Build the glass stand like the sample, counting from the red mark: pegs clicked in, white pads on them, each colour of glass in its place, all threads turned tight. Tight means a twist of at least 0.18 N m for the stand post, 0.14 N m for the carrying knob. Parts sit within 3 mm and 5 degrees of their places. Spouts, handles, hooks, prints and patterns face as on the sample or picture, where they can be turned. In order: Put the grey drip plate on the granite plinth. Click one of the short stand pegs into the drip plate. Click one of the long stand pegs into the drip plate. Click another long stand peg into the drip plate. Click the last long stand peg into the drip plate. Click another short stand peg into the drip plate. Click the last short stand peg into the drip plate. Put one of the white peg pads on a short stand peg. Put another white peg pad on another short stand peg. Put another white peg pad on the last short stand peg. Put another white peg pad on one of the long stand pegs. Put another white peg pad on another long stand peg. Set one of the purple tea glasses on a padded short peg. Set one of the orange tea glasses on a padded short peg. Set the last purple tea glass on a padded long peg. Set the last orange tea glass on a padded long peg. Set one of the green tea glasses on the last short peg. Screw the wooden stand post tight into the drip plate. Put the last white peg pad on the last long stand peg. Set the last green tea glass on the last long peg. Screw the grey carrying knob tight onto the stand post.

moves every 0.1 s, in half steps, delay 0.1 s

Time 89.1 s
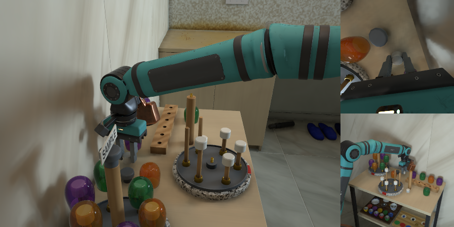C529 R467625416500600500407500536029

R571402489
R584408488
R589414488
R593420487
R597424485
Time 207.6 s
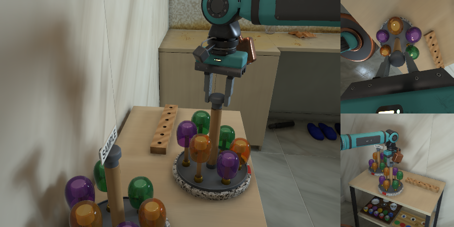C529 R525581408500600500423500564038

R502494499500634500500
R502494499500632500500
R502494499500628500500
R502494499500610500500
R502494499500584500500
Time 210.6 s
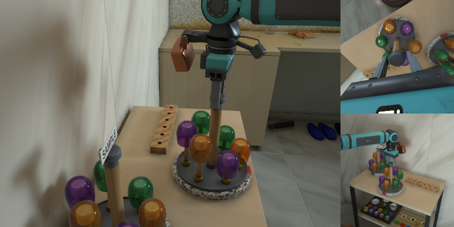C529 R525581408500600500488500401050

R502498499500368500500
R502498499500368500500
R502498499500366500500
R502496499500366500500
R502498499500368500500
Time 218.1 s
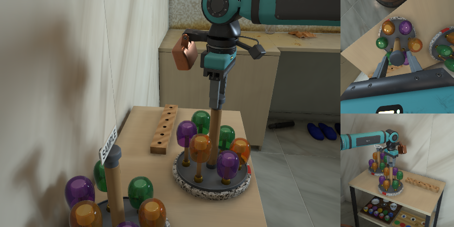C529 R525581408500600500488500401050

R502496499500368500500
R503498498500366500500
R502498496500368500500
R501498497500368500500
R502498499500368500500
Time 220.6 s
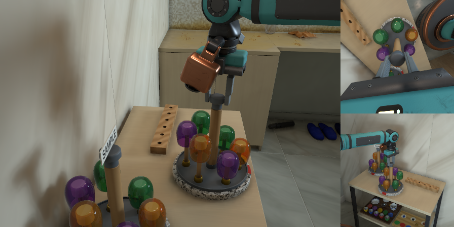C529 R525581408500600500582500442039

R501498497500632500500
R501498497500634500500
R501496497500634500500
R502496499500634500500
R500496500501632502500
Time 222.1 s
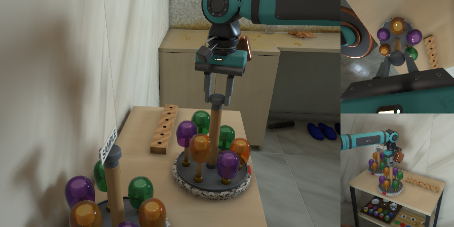C529 R525581408500600500417500556039

R502496499500634500500
R502496499500632500500
R502496499500628500500
R502496499500610500500
R502496499500584500500
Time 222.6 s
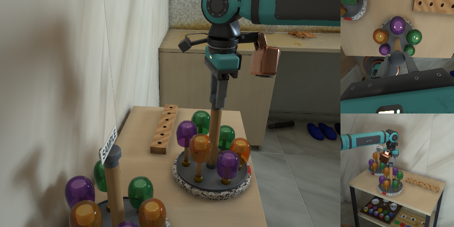C529 R525581408500600500504500600039

R502496499500550500500
hold
hold
hold
R502496499500500500512
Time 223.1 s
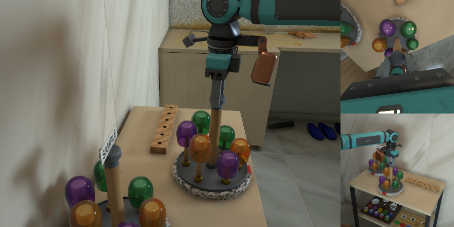C529 R525581408500600500534500594039

R503496498500496500500
R503496498500476500500
R503498498500452500500
R502498499500418500500
R502498499500390500500
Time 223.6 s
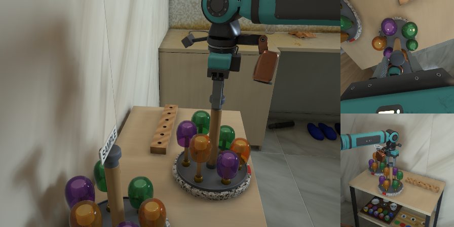C529 R525581408500600500516500599051

R502496499501374502500
R501496497501368502500
R501498497500368500500
R501498497500368500500
R502498499500368500500
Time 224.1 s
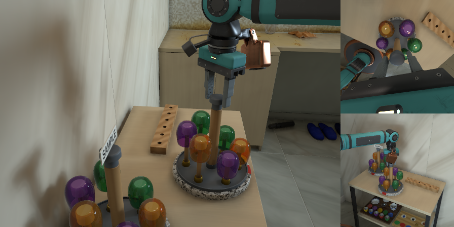C529 R525581408500600500427500568051

R503498498501368502500
R503498498501368502500
R503498498501368502500
R502496499500368500500
R502496499500368500500
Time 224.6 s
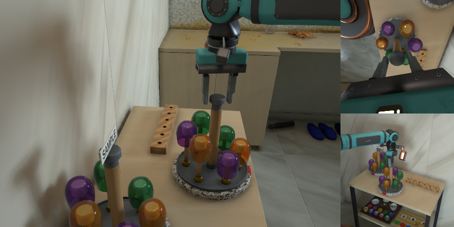C529 R525581408500600500404500471051

R502498499500368500500
R503498498501368502500
R503498498501368502500
R503496498500368500500
R502498499500368500500
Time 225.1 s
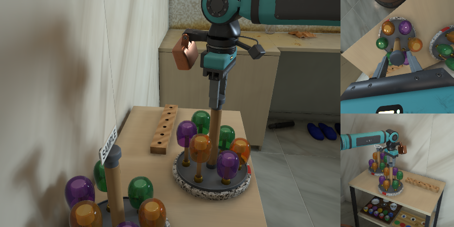C529 R525581408500600500486500401051

R502498499500368500500
R502498499498368501500
R502496499500368500500
R502498499500368500500
R501498497500368500500
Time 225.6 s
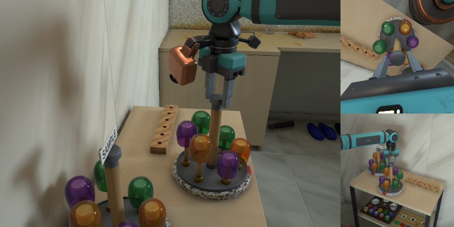C529 R525581408500600500578500437051

R501498497500368500500
R502496499500372500500
R502496499500392500500
R502498499499418498500
R502498499499452498500
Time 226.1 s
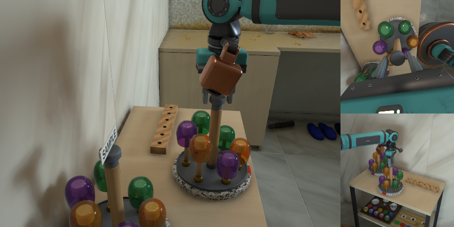C529 R525580408500600500597500522051

R502498499500478500485
hold
R503498498500504500500
R502498496500524500500
R502498496500548500500
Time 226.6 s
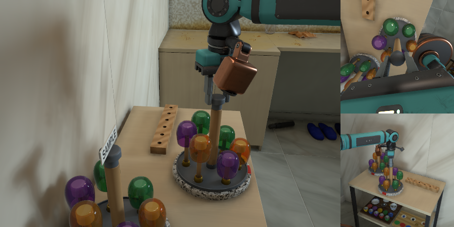C529 R525581408500600500596500528039

R502498496500582500496
R502498496500608500500
R501498497500624500500
R501498497500628500500
R501498497500630500500
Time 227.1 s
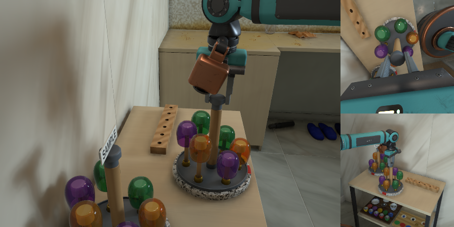C529 R525581408500600500587500451039

R501498497500630500500
R501498497500630500500
R501498497500630500500
R501498497500630500500
R499498498500630500500
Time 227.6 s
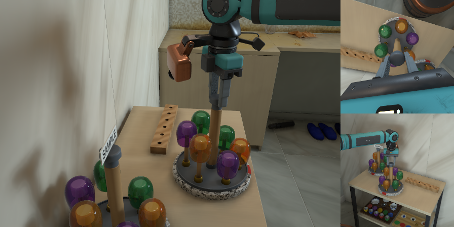C529 R525581408500600500505500400039

R499496498501630502500
R499496498501630502500
R500496500501630502500
R500496500501630502500
R500496500501630502500
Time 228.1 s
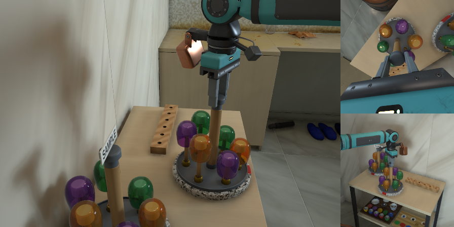C529 R525581408500600500425500434039

R500496500501632502500
R500496500501632502500
R500496500500630500500
R501496502500630500500
R503496501502630499500
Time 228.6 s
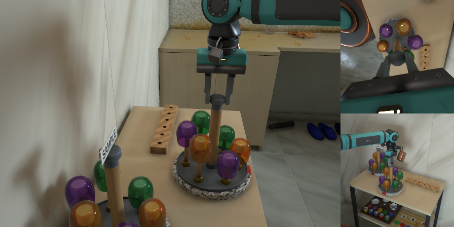C529 R525581408500600499404500529039

R503496501502632499500
R503496501502632499500
R502496499500632500500
R502496499500628500500
R502496499500610500500
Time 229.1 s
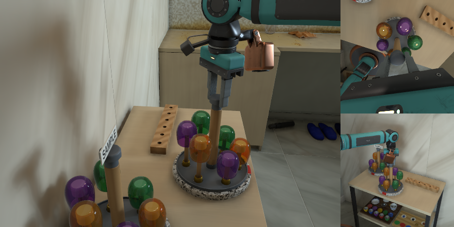C529 R525581408500600500472500596040

R502498499500590500500
R502498499500564500500
R502498499501544502500
R502498499501528502500
R502498499500520500500
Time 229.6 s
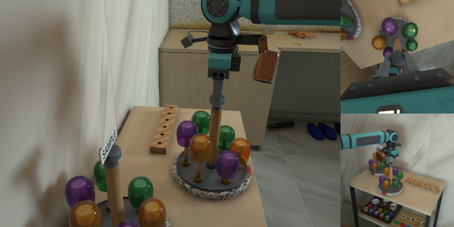C529 R525581408500600500529500596039

hold
hold
hold
R502498499501502502512
hold
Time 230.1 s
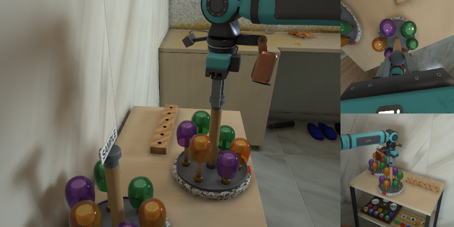C529 R525581408501600500533500595039

hold
R502496499500502500500
R502494499
R502484499
R502470496
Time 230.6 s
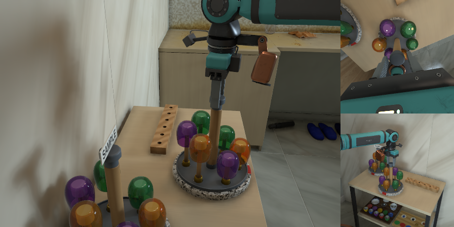C529 R525580408500600500534500594051

R509444492
R519424486
R543416474
R562422460500500500529
R581436448
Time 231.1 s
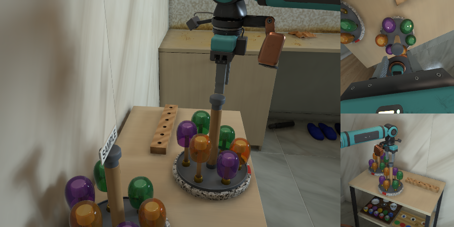C529 R531565405500600500534500594052

R588448444
R581464448
R567478457
R543494471
R526506484
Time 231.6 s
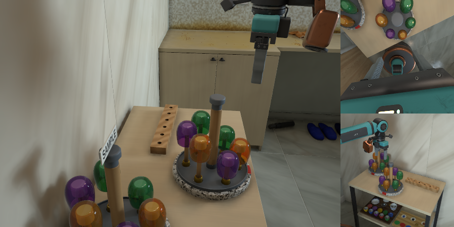C529 R546558395500600500534500594080

R510510494
hold
hold
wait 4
R503500501
hold
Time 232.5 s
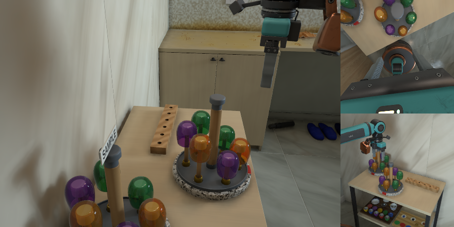C529 R548560393500600500534500594080

hold
hold
hold
hold
hold
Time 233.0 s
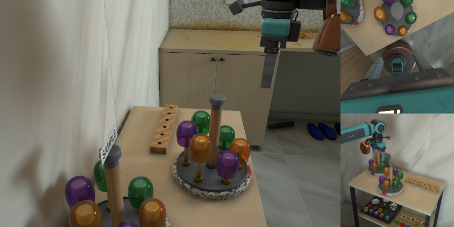C529 R548560394500600500534500594080

hold
hold
hold
hold
hold
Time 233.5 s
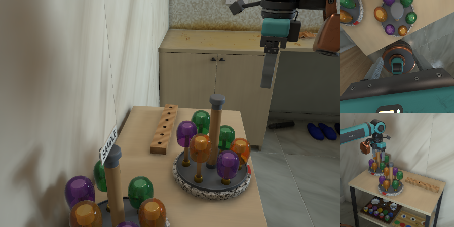C529 R548560394500600500534500594080

done
